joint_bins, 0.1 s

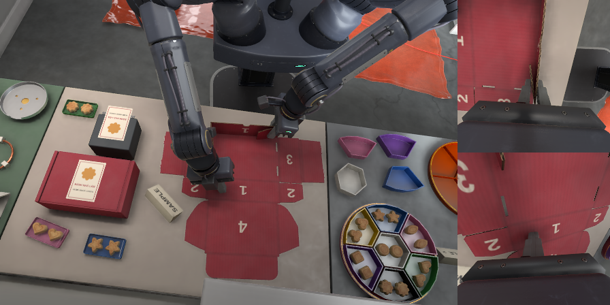R joints 20 54 18 77 -20 43 4, 598 -207 16, 15 33 -93, 2 94 34, 0. L joints -11 56 25 98 -43 42 -31, 430 -59 39, -1 -21 -98, -100 5 0, 12. Torso joints 384. Base. Camera 860 -251 811, -42 7 -90, 2 100 7

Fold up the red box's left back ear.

128 128 128 128 128 128 128 0 128 128 129 125 129 131 127 106 128 128 128 128
